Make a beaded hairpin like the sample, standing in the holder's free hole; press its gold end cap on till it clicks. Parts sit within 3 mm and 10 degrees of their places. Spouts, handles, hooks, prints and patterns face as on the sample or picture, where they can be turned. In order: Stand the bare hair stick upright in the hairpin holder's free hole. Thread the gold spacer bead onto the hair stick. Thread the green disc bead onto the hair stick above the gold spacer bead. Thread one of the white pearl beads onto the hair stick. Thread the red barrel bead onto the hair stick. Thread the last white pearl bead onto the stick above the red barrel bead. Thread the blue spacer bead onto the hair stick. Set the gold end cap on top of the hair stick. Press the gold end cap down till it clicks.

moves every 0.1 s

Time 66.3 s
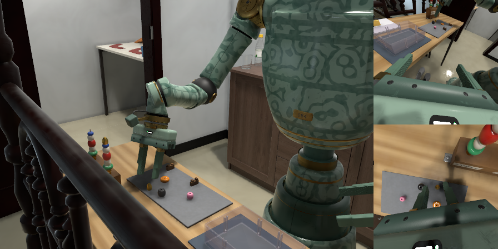C521 R473610443482593469413500549036e513574523 L581605400416537539543503590110e687563414

R500512502500500500490
R500517502
R500518501
R500516500
R500513500
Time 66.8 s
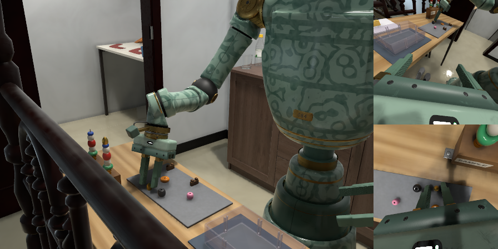C521 R473618444483593469413500549026e514575524 L580605400416537539543503590110e687563414

R500507501
hold
hold
R500500500500500500474
hold
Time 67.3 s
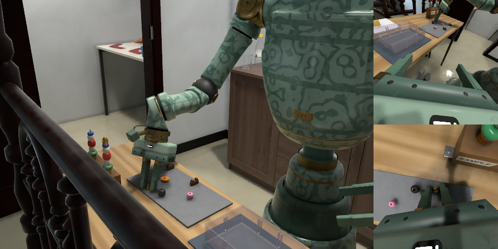C521 R473620444483593469413500549013e514575525 L581605400416537539543503590110e687563414

hold
hold
R500499500
R500493500
R500486500e501500498
R498475502500501500500
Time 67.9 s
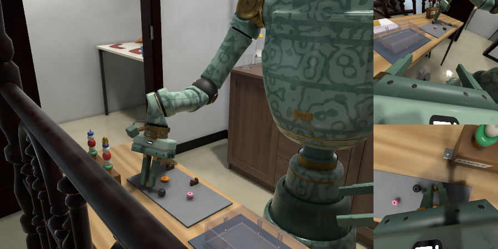C521 R473616444483593469413500549014e514575524 L580605400416537539543503590110e687563414

R494465505
R486459510500502500500
R479457515500503499500
R473458520501505499500e483487501
R470460522501505500500e482486501
